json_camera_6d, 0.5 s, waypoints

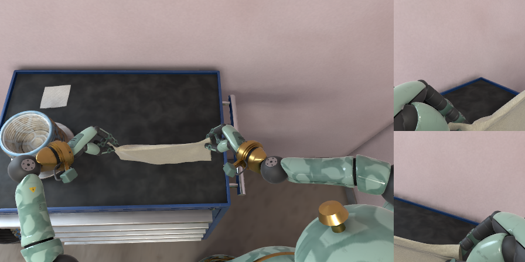R 29 31 737, -65 27 71, -3 -94 33, 0, tips 14 34 103, 14 47 104, 6 38 52. L -202 41 719, 61 33 72, -16 94 -30, 0, tips 5 -39 102, 14 -44 105, 5 -38 53. Camera 1774, 5 -44 -90
{"right": {"position": [0.029, 0.031, 0.737], "rotation": [-0.756, -0.190, -0.626, -0.033, -0.945, 0.326], "gripper": 0.000, "thumb": [0.014, 0.034, 0.103], "index": [0.014, 0.047, 0.104], "middle": [0.006, 0.038, 0.052]}, "left": {"position": [-0.202, 0.041, 0.719], "rotation": [0.774, -0.063, -0.630, -0.164, 0.941, -0.296], "gripper": 0.000, "thumb": [0.005, -0.039, 0.102], "index": [0.014, -0.044, 0.105], "middle": [0.005, -0.038, 0.053]}}

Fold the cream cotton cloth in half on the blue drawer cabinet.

{"right": {"position": [0.028, -0.011, 0.760], "rotation": [-0.765, -0.162, -0.623, -0.028, -0.958, 0.284], "gripper": 0.000, "thumb": [0.015, 0.054, 0.094], "index": [0.018, 0.027, 0.095], "middle": [0.005, 0.038, 0.052]}, "left": {"position": [-0.204, 0.000, 0.744], "rotation": [0.794, -0.062, -0.605, -0.153, 0.942, -0.297], "gripper": 0.000, "thumb": [0.014, -0.043, 0.102], "index": [0.015, -0.038, 0.103], "middle": [0.005, -0.038, 0.053]}}
